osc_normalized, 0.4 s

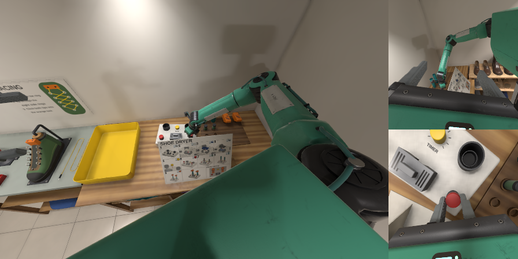R 613 -259 106, 23 7 -97, 32 -95 1, 30. L 430 204 663, -10 -99 -11, -92 13 -37, 110. Base. Head -27 52. Camera 123 -34 857, 55 -28 -79, -46 -89 0

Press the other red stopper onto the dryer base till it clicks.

[-0.013, 0.006, -0.109, 0.006, 0.014, 0.000, 0.51, 0.000, 0.000, 0.000, 0.000, 0.000, 0.000, -1.00, 0.000, 0.000, 0.000, 0.000, 0.000]
